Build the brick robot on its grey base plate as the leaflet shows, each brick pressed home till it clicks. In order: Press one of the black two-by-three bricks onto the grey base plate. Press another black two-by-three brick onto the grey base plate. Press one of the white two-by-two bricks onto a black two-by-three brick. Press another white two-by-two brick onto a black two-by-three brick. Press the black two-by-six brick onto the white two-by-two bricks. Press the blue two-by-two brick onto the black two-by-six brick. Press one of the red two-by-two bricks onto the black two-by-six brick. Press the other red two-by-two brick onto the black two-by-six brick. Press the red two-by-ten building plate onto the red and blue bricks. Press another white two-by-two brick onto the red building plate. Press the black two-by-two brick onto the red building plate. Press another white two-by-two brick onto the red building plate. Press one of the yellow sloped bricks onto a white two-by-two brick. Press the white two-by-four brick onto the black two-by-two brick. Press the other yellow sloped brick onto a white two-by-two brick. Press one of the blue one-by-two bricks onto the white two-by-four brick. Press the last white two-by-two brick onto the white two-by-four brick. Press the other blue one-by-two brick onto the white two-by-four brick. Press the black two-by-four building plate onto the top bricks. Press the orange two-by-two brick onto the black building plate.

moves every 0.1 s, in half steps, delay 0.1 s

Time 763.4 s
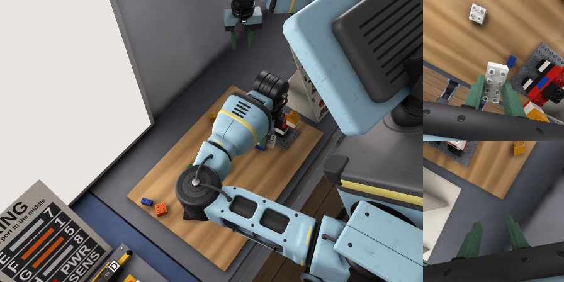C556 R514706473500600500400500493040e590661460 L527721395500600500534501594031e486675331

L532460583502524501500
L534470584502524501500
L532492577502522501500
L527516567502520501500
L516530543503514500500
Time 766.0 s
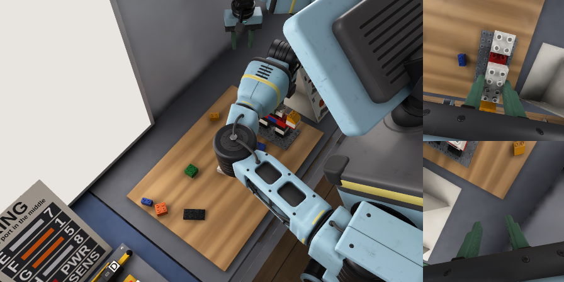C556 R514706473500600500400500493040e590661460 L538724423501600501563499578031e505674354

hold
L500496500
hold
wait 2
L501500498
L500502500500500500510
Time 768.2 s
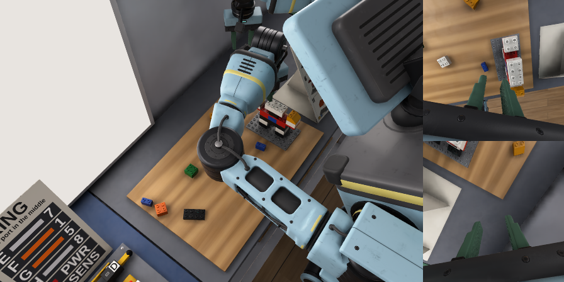C556 R514706473500600500400500493040e590661460 L526707415501600501591499542026e497666346

L451518469499536502500
L452520470499536502500
L452522470500536500500
L452522470498536499500
L452520470498536499500
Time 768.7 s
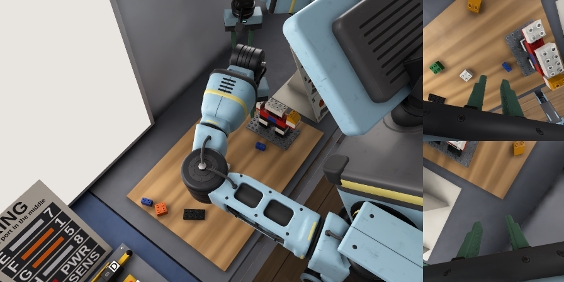C556 R514706473500600500400500493040e590661460 L512713406500600500600500508026e488669335

L452520470500536500500
R498502499 L452520470500536500500
R492508491503500500500 L451520469500538500500
R484518479506500500500 L451520471500536500500
R473530464508500499500 L451522469500536500500
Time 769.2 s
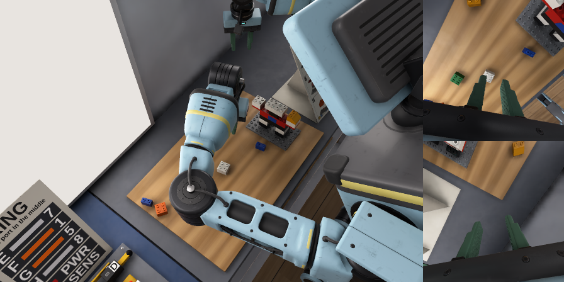C556 R513707471500600501400500494040e589661460 L499718398500600500596500473026e483672324

R465540452510500501500 L452522470500536500500
R457548440513500500500 L451522469500538500500
R450556432516500500500 L451520469500538500500
R447560429517500501500e450520457 L451520469500536500500
R449560430516500503500e448520453 L452520470500536500500
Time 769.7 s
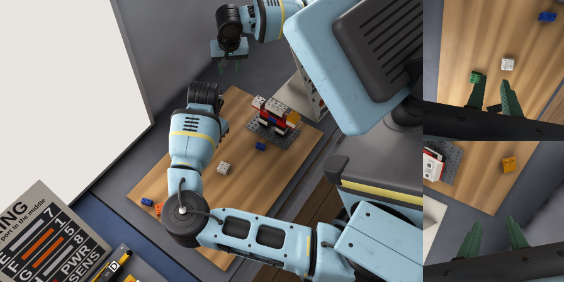C556 R502720456500599513400500494040e580666453 L485724389500600500581500441026e479675314

R452564433516500503500e446526446 L452520470500536500500
R455568438516500500500 L451522471500536500500
R466566453513500500500 L451522471500536500500
R476562466512500502500 L452522470500538500500
R486550483510500501500 L451520469500536500500
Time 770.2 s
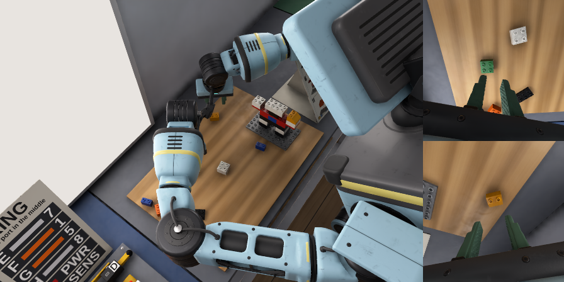C556 R490740439499596528400500494040e566676436 L470731380500600500552500415026e477677303

R494534492507500501500 L452520470500536500500
R498518499 L452520470500536500500
L452520470500538500500
L452520470500538500500
L452520470500536500500
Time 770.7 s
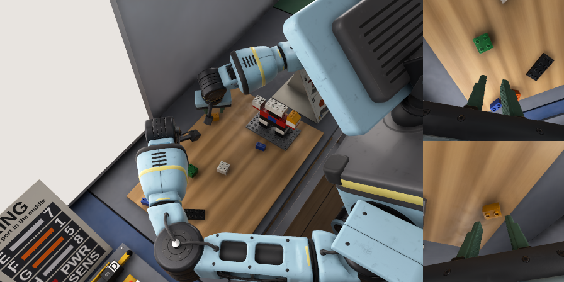C556 R489745438498595531400500494040e565679433 L458736372500600500523500403026e476678298

L452520470500536500500
L452520470500536500500
L451522469500536500500
L452520470502536501500
L458518472502532501500
